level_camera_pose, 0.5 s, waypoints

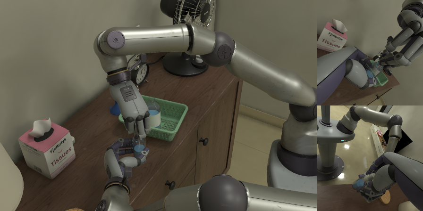R -69 722 771, 0 100 2, 46 2 -89, 17, tips 17 32 137, 24 67 138, 6 65 137, -11 28 76. L -73 784 772, 62 20 76, 76 5 -64, 31, tips 16 -26 137, 24 -73 138, 5 -74 138, -14 -73 134. Camera 933, -1 63 77, 100 2 0
R483681443500600502546502411017t500500500i500500500m500500500r500500500 L482696443562520576576505436031t500500500i500500500m500500500r500500500

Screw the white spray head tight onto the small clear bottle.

R482681442500600502465502406002t501513496i499493498m500494498r500500494 L482696443562520576577505436017t501469490i499518494m500510496r500506498
